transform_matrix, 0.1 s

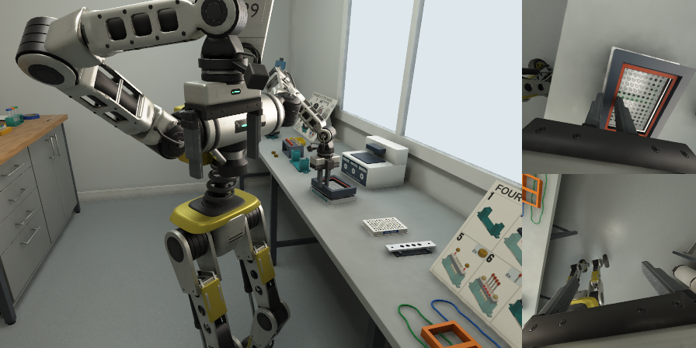R 356 -315 432, 0 0 -100, 0 -100 0, 110. L 50 494 60, 0 0 -100, 44 90 0, 21. Base. Camera 740 -666 604, -62 70 -35, 75 67 0
right matrix: 1.000 0.000 0.001 0.356 0.000 -1.000 0.001 -0.315 0.001 -0.001 -1.000 0.432; gripper: 0.110
left matrix: -0.899 0.438 0.003 0.050 0.438 0.899 -0.001 0.494 -0.003 0.001 -1.000 0.060; gripper: 0.021
base: 0.000 0.000 0.000

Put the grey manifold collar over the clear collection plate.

left matrix: -0.899 0.437 0.005 0.050 0.438 0.899 0.003 0.494 -0.003 0.005 -1.000 0.056; gripper: 0.001
